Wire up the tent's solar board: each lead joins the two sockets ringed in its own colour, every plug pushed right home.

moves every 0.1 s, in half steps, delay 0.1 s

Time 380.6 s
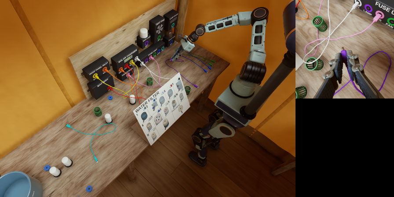C556 R556768524445583492487501599012e674674514

R472514496500530500500
R476514496500526500500
R476518494500526498500
R476516494500526498500
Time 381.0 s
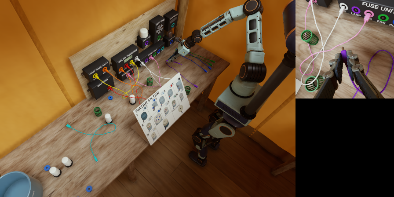C556 R549771523445583506512500599012e655656508

R476514496500526498500e348432410
R472510500500528500500e360454410
R472508504502528500500e386478422
R474512504502526498500
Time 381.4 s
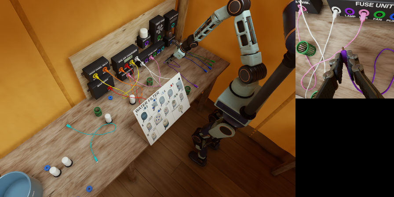C556 R543774522447583516531501595012e625642491

R474514502502526498500
R468520502502530498500e414512442
R448534506500540500500e394532432
R432548510500550498500e374554414
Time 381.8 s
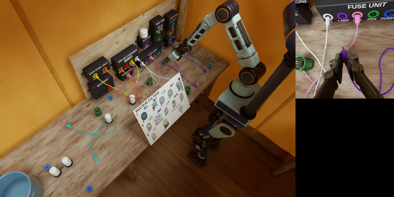C556 R536778523452583528551501586012e607642479

R420548518502538498500e392566432
R418544530502518500500e426570474
R436536538e458562510
R454528538e480548522
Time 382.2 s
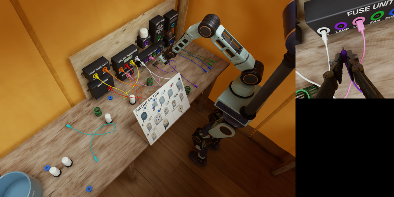C556 R519787528459583538569500572012e585655467

R476516522500500500500e492528518
R492506510e498512508
Re500502502
hold
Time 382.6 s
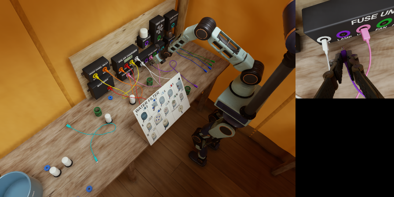C556 R514790532459583538569500572012e583662470

hold
R496502508
R492504518502500500500
R490504524
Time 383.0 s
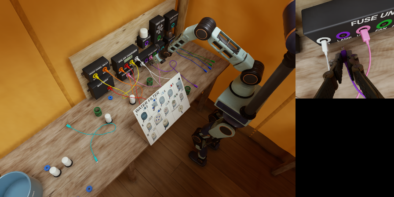C556 R514790533460583538569500572012e583662471

R490502524
R488500520
R488500514
R488500512
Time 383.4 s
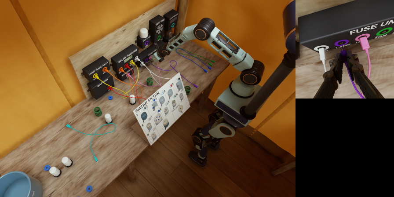C556 R511790538459583539569500572012e583665474

R490500510
R490500510
R490500508
R488500510
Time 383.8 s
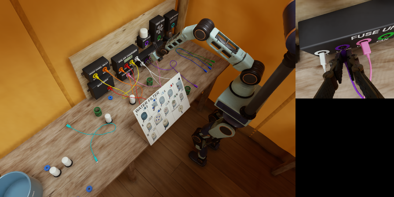C556 R510790540460583538569500572012e583667475

R484500514
R480500518
R478500520
R478500522
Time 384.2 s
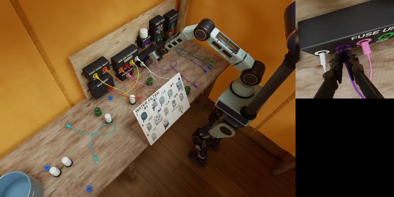C556 R510790540461584538569500572012e583668476

hold
hold
R488502512
R490502510
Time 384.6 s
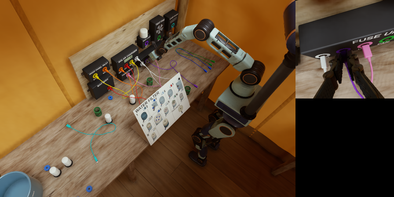C556 R508790541461584538569500572012e583669477

R494502506
R500502500502500502523
R500502500502500502500
hold
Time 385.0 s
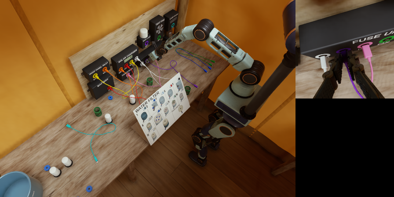C556 R508790541460583538569500572018e583668476

R500500498
R502496496
R514482490
R530466478500498500500
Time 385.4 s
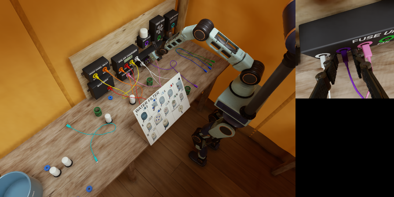C556 R509790541459583539569500572035e582668476

R556468456500486500500
R578480440500470500500
R580492442498456498500
R568496448498444498500
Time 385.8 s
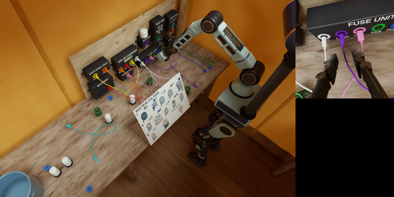C556 R522784531454583533557499582035e591656476

R554498458498440500500
R544498462496444500500
R540498468498446500500
R540500472498446500500
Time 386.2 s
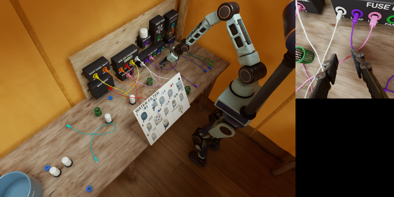C556 R534784521446583511519500598035e616653496

R540498476498444502500
R542494478500442502500e660622580
R546496474500436502500e628624552
R548500468498430500500
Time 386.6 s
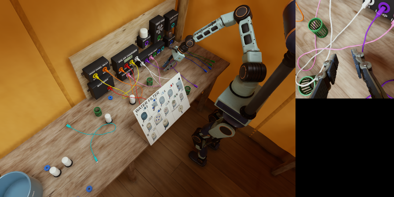C556 R543783515447584488476499597035e649671515

R552502470498426500500
R554504470498426500500
R554506470498426500500
R554506470498426500500
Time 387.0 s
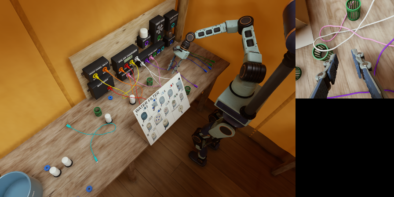C556 R555784509461584462429499570035e663692520

R554506470500426498500e472536506
R556508472500426498500
R558508472500426498500
R560508474500426498500
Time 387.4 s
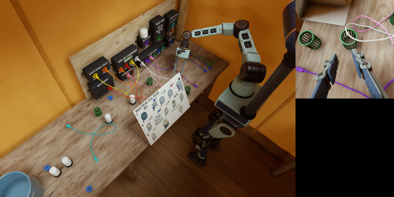C556 R567785503487584447402499522035e659700522

R562510474500426498500e462508502
R566512472500424498500e472502500
R570512472502426500500e478496500
R576514470502428500500e484496500
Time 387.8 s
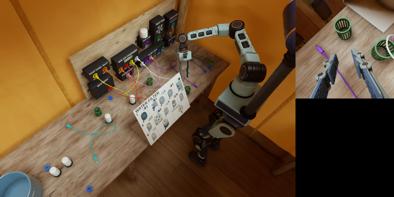C556 R581787497518584448406500467035e652701522

R580522468500432498500e494498500
R574532470500444498500
R552540480500468500500
R526540490500490500500
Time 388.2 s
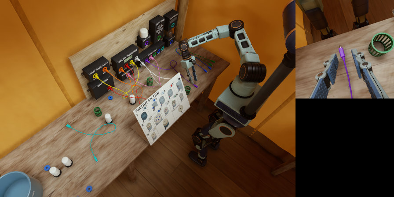C556 R597792491539584462430500429035e652700522

R510526496
hold
R498500500500500500500
hold
R500500500500500500486
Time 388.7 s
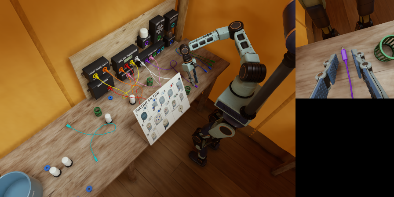C556 R599797490539584463431500428035e652702522

R504502498
R506506498
R506508498
R506508498
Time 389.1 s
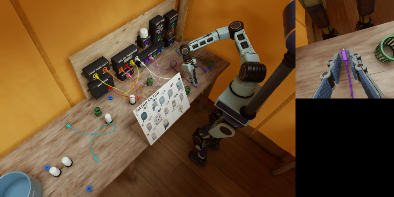C556 R600797490540584463431500428021e652702522

R504510500
R502512500
R500512500
R500510500
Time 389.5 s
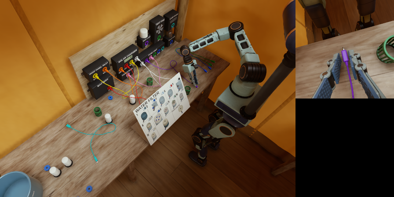C556 R601800490539584462431500428021e653703522

R500512500e500512502
R500512500
R500510500
R500500500
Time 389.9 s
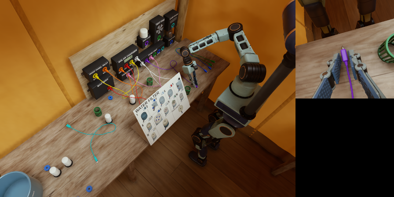C556 R601802490540584462431500428021e652705522

hold
hold
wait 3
R500500500500500500479
hold
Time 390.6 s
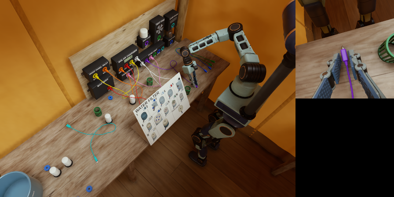C556 R601802490539584463431500428021e652705522

hold
hold
hold
hold
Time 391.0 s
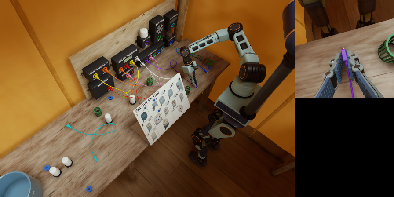C556 R601802490539584463431500428012e652705522

hold
hold
R500478500
R498454500498502500500
R486434508500518500500
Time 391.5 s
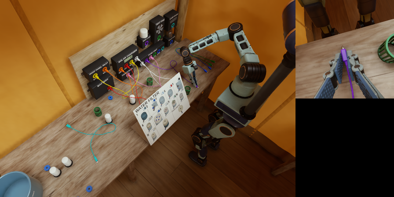C556 R600801490539584463431500428012e653704522

R470424518500538500500e524470498
R456430530498554500500
R450444540498566500500
R448452542498572500500
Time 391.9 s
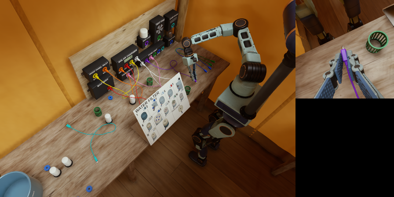C556 R595785493529584454415500447012e658697521

R450456538500572500500
R452462532500572500500e540486492
R450464530500572500500e544486490
R450466528498572500500
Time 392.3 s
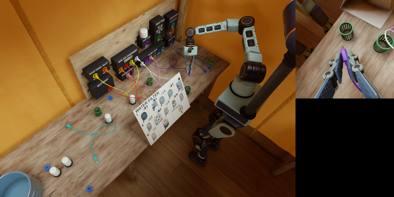C556 R583776501501584445400500498012e665692520

R448468524500572502500
R450470522500572502500
R450470522500572500500
R448470522500572500500e520452482
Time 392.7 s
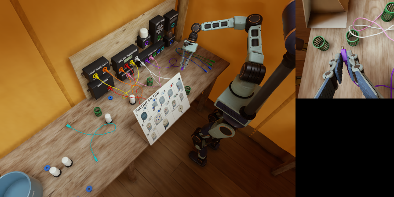C556 R572769506473584453413500550012e674686517

R448472522500572502500e512440478
R450472520500572502500e494420472
R450472520500570500500
R446472520500570500500
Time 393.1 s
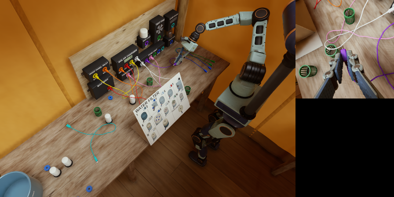C556 R561763511452583473452500588012e675672512

R444472520500572500500
R444472518500572500500
R444470520500570498500
R448470522500562498500e364408392
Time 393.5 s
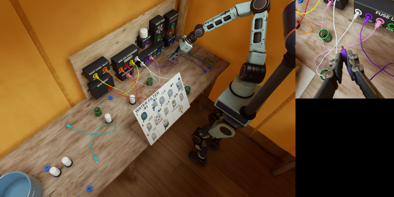C556 R549757515445584501503501600012e656645499

R452470520502554500500e384440400
R454472518502550500500e396460406
R446468520502550500500e404476416
R438462522502552500500e416492432
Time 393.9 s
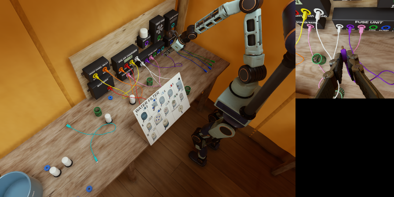C556 R538751519450584524544501590012e631631478

R434466528502544498500e428508458
R428480540500524500500e440526498
R432496546500508500500e456538528
R448510544
